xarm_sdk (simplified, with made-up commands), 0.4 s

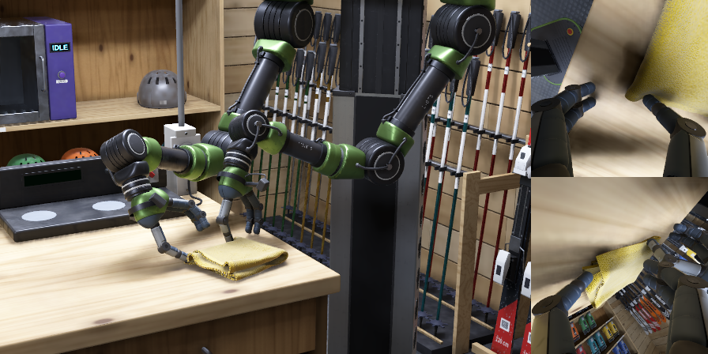R 611 -278 945, -33 68 -65, -83 12 54, 70, tips 0 -47 146, 12 41 146, -12 41 146. L 475 -215 921, 0 11 -99, 94 -34 -4, 66, tips 0 42 145, 12 -41 147, -12 -41 147. Camera 2268 363 1561, -93 -27 -26, -28 96 0
right.set_servo_cartesian([610.7, -278.5, 945.2, 140.4, 32.1, -121.6])
right.set_gripper_position(475)
right.move_thumb(0.0, -46.8, 146.1)
right.move_index(11.5, 40.7, 146.2)
right.move_middle(-11.5, 40.8, 146.4)
left.set_servo_cartesian([474.5, -214.9, 921.3, -177.6, -6.1, 69.7])
left.set_gripper_position(443)
left.move_thumb(0.0, 41.8, 145.3)
left.move_index(11.5, -41.2, 146.6)
left.move_middle(-11.5, -40.9, 146.8)

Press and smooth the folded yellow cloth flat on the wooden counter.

right.set_servo_cartesian([610.1, -278.0, 949.5, 140.2, 31.9, -121.7])
right.set_gripper_position(445)
right.move_thumb(0.0, -42.4, 145.2)
right.move_index(11.5, 41.0, 146.2)
right.move_middle(-11.5, 41.3, 146.3)
left.set_servo_cartesian([473.8, -214.4, 917.9, -176.8, -6.0, 69.6])
left.set_gripper_position(455)
left.move_thumb(0.0, 43.9, 145.7)
left.move_index(11.5, -40.6, 146.6)
left.move_middle(-11.5, -40.6, 146.7)
